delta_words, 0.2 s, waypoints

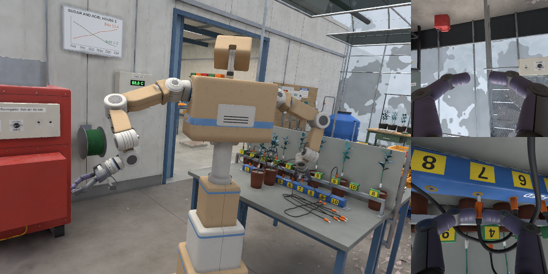R 685 538 1665, 37 71 60, -83 -4 56, 7, tips 0 -12 131, 0 11 130. L -449 413 917, -75 51 -42, 49 0 -87, 25, tips 0 21 130, 0 -20 131. Base. Camera 625, 2 18 98, 100 -9 0

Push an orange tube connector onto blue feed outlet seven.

R right 11 down 2 away 14 tipaway 1 tipright 1 close 7t500525479i500467471 L away 1 close 1t500500500i500499500 B500500500
